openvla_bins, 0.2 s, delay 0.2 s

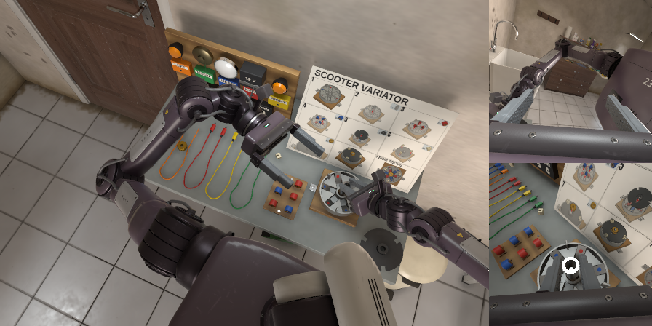R 304 64 1032, -35 -29 89, 87 -46 19, 25. L 119 5 715, 74 63 -22, -62 53 -57, 110. Base. Camera 1093, -1 -41 -91

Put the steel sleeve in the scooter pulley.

128 128 128 128 128 128 40 128 128 128 128 128 128 255 128 128 128
